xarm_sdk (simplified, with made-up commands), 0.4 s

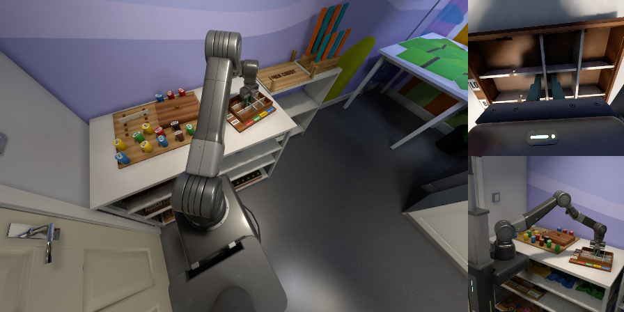R 568 -464 37, 1 0 -100, 21 -98 0, 20. Base. Camera -107 -32 720, 46 -22 -86, -44 -90 0
arm.set_servo_cartesian([567.8, -463.9, 36.8, 179.7, -0.4, 12.0])
arm.set_gripper_position(155)
base.move(0.0, 0.0, 0.0)

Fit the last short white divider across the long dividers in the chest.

arm.set_servo_cartesian([568.2, -461.7, 60.7, 179.7, -0.3, 12.0])
